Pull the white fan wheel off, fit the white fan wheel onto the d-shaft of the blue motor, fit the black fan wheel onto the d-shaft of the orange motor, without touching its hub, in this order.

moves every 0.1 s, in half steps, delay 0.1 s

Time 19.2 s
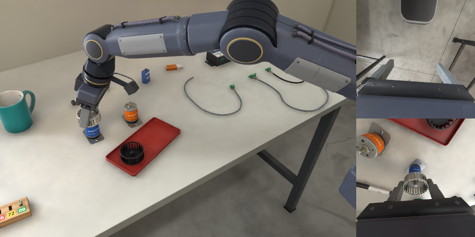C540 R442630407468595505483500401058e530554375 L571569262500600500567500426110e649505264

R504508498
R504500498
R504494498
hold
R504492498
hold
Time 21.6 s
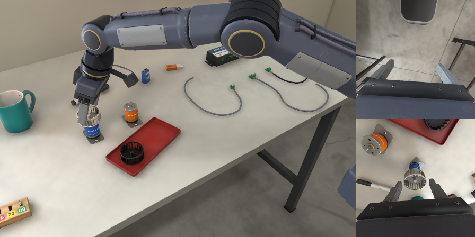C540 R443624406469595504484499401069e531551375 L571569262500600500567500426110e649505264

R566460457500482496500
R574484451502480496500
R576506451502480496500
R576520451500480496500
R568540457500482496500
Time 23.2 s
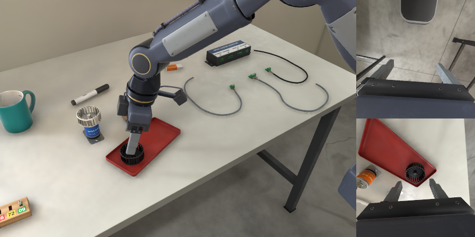C540 R471631386474597496515500401069e545526369 L571569262500600500567500426110e649505264

R502522500
R502524500
R502528500
R502534500
R502532500
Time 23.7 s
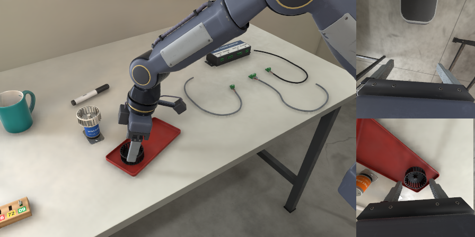C540 R471639386474597496515500401069e543529370 L571569262500600500567500426110e649505264

R502526500
R502516500
hold
hold
R504496500500500500473
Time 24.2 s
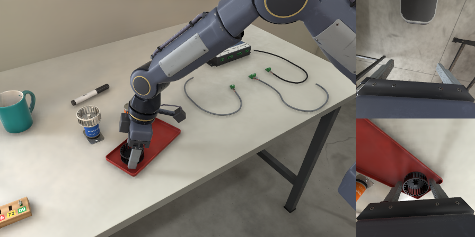C540 R471644386474597496515500401069e540533371 L571569262500600500567500426110e649505264

hold
R502498500
hold
hold
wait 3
R502478500
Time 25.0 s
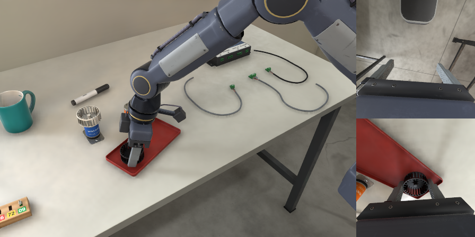C540 R471644386474597496515500401059e540533371 L571569262500600500567500426110e649505264

R504456498498500500500e514480490
R510428492492500488500e518474492
R516408484484500474500e516478500
R526400468478500466500e512486502
R538410448476500460500e506494500
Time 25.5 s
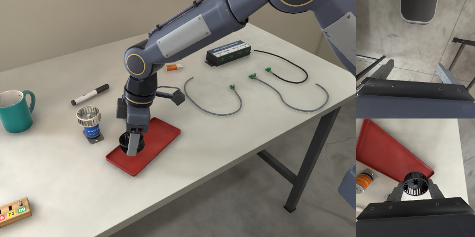C540 R472630385483598490514493401058e544528370 L571569262500600500567500426110e649505264

R549424428474500458500e500500496
R557438416474498458500
R561452408474498458500
R563462407474500458500
R565468403474500458500
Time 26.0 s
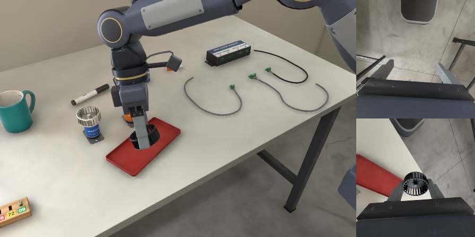C540 R485612365519593468507466406058e545527368 L571569262500600500567500426110e649505264

R563468403474500460500
R563468403474500458500
R563466401472500458500
R561464402472500458500
R559466408474500460500
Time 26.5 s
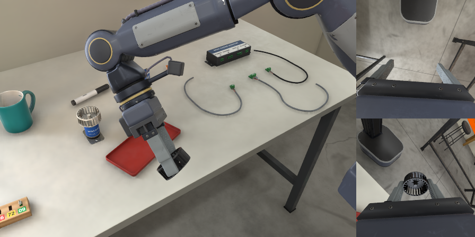C540 R501603339550569448490445417058e542529365 L571569262500600500567500426110e649505264

R549472424480500468500
R534478446486500476500
R520488472492500486500
R508494492496500496500
hold
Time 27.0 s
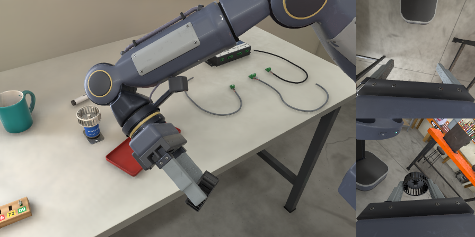C540 R511597322566545439474438426058e541532362 L571569262500600500567500426110e649505264

hold
R494502520508502504500
R484506544518504508500e502498498
R471508570528506512500
R463510586536508514500
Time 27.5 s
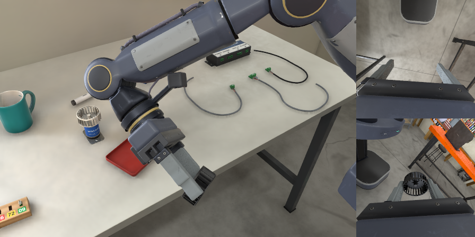C540 R509598326563550441474441423058e541531363 L571569262500600500567500426110e649505264

R459512596540512516500
R457514598540514516500
R457512598538516518500
R459512596536516518500
R457512600538518518500
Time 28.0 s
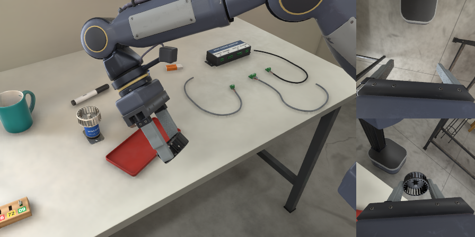C540 R498601351549576456471467410058e542530366 L571569262500600500567500426110e649505264

R455514602538520520500
R457512598534520520500
R459512598534522520500
R459512596532524522500
R459514596532524524500e494506502
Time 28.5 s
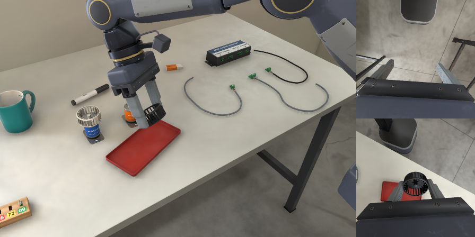C540 R486605379528594478457491410058e542530369 L571569262500600500567500426110e649505264

R457516598530524524500e492510502
R457518598528526524500
R457520598526526526500
R459524596526528528500
R459530594524528528500
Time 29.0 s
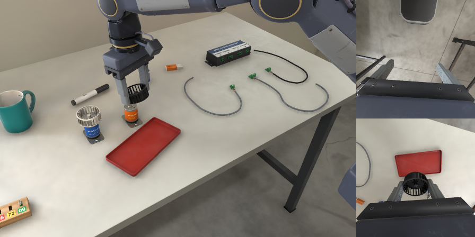C540 R474610406504600501438503422058e540533371 L571569262500600500567500426110e649505264

R461534588522526528500
R469532572518522524500
R480526550512516518500
R492512524506508510500
R500504506
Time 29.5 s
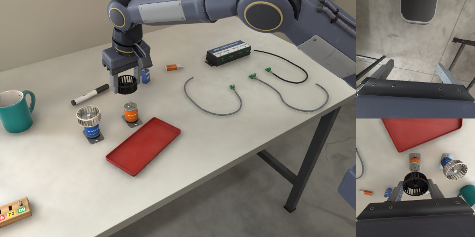C540 R465618427485597520422501438058e537539374 L571569262500600500567500426110e649505264

hold
hold
R506504492
R512510486
R514516482500502500500
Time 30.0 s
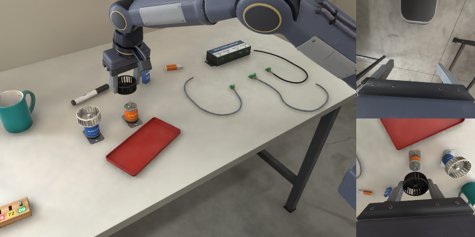C540 R465620427484597521421500439058e537539374 L571569262500600500567500426110e649505264

R514518484
R510518488
R506514496
R504514498
R502512500
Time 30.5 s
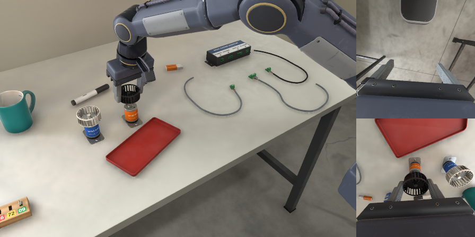C540 R467625424484597521421500439058e537538372 L571569262500600500567500426110e649505264

R502508500
R502504500
R504502500
R504502500
hold
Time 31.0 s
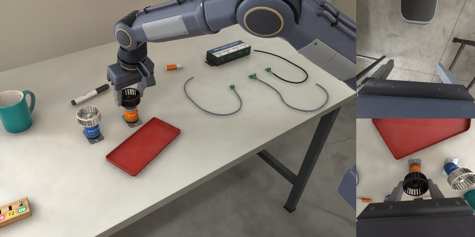C540 R467627424484597521421500439058e536539372 L571569262500600500567500426110e649505264

R502500498
R502502498
R502506498
hold
hold
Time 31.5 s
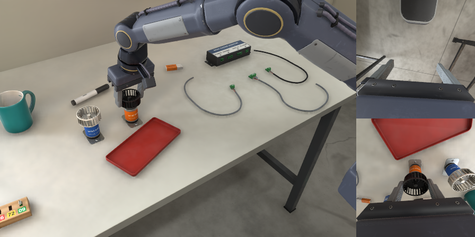C540 R467628424484596521420500439058e536540372 L571569262500600500567500426110e649505264

hold
R502510498
R502518498
R502520498
R502520498
R502524498
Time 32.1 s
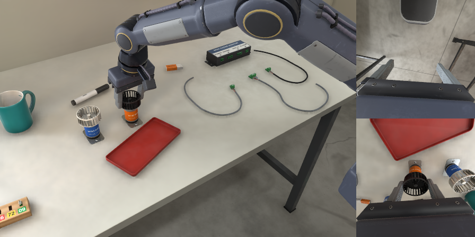C540 R467629424484596521420500439058e536540372 L571569262500600500567500426110e649505264

R502526498
R502524498
R502524498
R502526498
R502528498
hold
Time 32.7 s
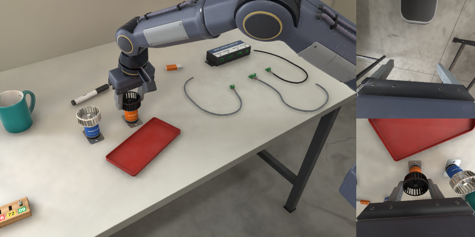C540 R467630424484596522420500439058e535541372 L571569262500600500567500426110e649505264

hold
R502516498
R502504498
R502498498
R502496498
R502494498
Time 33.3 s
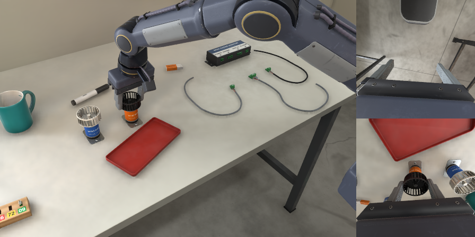C540 R467630424485597521420500439058e535541372 L570569262500600500567500426110e649505264

hold
hold
R502494498500500502526
hold
hold
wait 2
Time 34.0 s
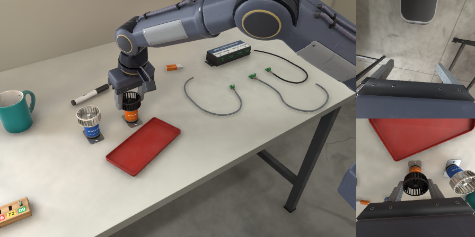C540 R467630424484596521420500439058e536540372 L571569262500600500567500426110e649505264

hold
hold
hold
R502488500
R502466500
